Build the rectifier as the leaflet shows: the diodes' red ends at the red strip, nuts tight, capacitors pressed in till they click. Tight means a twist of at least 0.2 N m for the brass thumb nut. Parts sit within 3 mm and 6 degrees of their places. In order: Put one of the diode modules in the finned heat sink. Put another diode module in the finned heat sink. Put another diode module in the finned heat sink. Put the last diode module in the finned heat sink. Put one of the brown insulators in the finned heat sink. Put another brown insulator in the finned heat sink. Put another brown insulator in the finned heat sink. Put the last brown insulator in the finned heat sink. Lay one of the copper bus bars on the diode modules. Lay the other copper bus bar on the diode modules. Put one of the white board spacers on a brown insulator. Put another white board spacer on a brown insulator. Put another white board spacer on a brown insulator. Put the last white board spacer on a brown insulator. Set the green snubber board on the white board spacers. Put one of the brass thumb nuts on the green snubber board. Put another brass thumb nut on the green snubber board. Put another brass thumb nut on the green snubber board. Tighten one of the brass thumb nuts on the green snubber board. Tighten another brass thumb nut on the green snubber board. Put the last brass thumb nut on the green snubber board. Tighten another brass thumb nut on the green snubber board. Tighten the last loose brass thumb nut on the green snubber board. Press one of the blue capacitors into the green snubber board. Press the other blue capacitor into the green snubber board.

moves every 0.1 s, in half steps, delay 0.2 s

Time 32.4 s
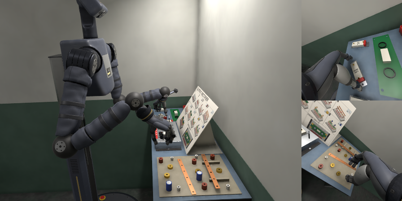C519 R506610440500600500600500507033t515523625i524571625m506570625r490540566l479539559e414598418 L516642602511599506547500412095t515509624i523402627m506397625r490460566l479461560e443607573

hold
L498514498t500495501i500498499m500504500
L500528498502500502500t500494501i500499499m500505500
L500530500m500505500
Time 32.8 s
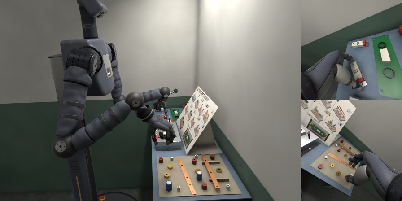C519 R507610440500600500600500507033t515523625i524571625m506570625r490540566l479539559e414598418 L516643602511599506547500412095t515509624i523402627m506397625r490460566l479461560e443607573

L500524500i501497498m500505500
L498516500i501496498m500505500
Lm500505500
L500500500t500506499i500492498m500505500
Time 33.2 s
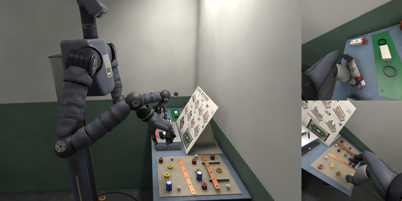C519 R507610440500600500600500507033t515523625i524571625m506570625r490540566l479539559e414598418 L516649602510599507547501412083t516503626i523404627m506404625r490460566l479461560e442607572

Lm500505500
Lt500498500i500495498m500501500
Lt500487502i500503501m500503500r500500498l500499498
Lt500477502i500509502m500508499r500500497l500500497
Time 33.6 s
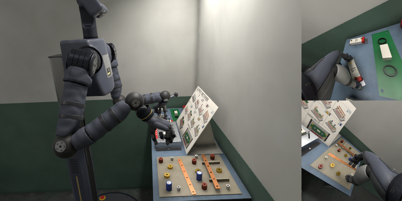C519 R507610440500600500600500507033t515523625i524571625m506570625r490540566l479539559e414598418 L516649602510599506547501412089t515507624i524399626m506409625r490460566l479461560e442607572

Lt500473501i499512503m500512499
L500496500t500477500m500514499r500500497l501500497
L500492500i500506501m500517498r500500497
L500480500i500507501l501499498
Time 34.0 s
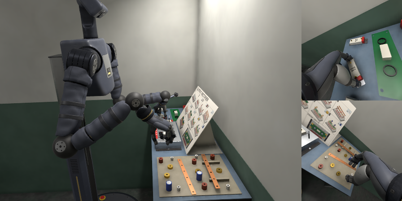C519 R507610440500600500600500507033t515523625i524571625m506570625r490540566l479539559e414598418 L516649602510599506547501412076t516497626i523405627m506408625r490460563l479461557e442607572

L498466498500502500500i500506501r500500497l500500498
L487452479500516500500m500516498l500500498
L474448455500534500500e453504512
L461460434500548500500r500499498l500499498e429504517
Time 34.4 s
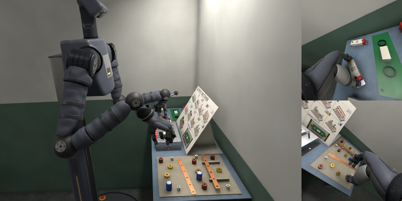C519 R507610440500600500600500507033t515523625i524571625m506570625r490540566l479539559e414598418 L515643601510599506545501411075t516498626i523406628m506408625r490460560l479460554e441608573

L454476420498560500500e415500518
L450484416498564500500e413494524
L450486416500564500500r499499498l500499499e419490530
L452488416500564500500e428486535
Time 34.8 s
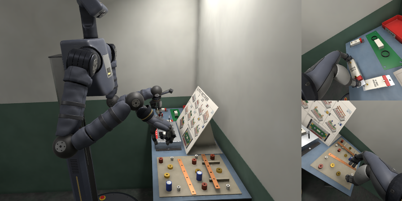C519 R507610440500600500600500507033t515523625i524571625m506570625r490540566l479539559e414598418 L507636586512599501507500400075t516498626i523406628m506408625r490459558l479460552e423607577

L454488416500564500500e440482537
L456486416498564500500t499479500r500498499l500499500e452480540
L460486414498564500500e466482541
L474488415500566500500e490488538
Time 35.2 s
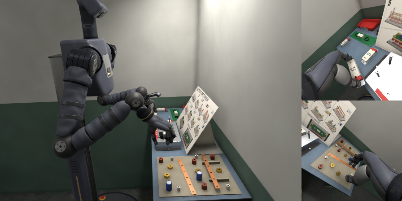C519 R507610440500600500600500507033t515523625i524571625m506570625r490540566l479539559e414598418 L496633567511599496459501409075t516498626i523406628m506408625r490458556l478459551e410604585

L494488416500566502500e515496529
L522486417498564502500e545506518
L550486416498564500500e572512509
L578488419498562500500e598516498
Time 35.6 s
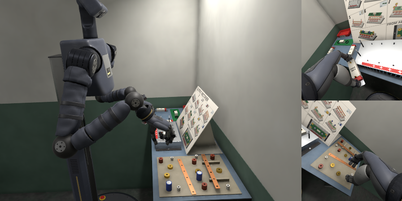C519 R506610440500600500600500507033t515523625i524571625m506570625r490540566l479539559e414598418 L491630547507599491420500440075t515498626i523406628m506408625r490457556l478458551e413603591

L595490424498558500500e615512489
L595498434498550500500e607506489
L582508448498540500500
L553516468498526500500
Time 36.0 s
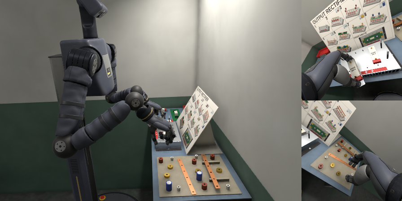C519 R507610440500600500600500507033t515523625i524571625m506570625r490540566l479539559e414598418 L508628530502599489402500482075t515498626i523406628m506408625r490457556l478458551e435605590

L525518487498512498500
L510514496
L506506500
L504502500500500500500
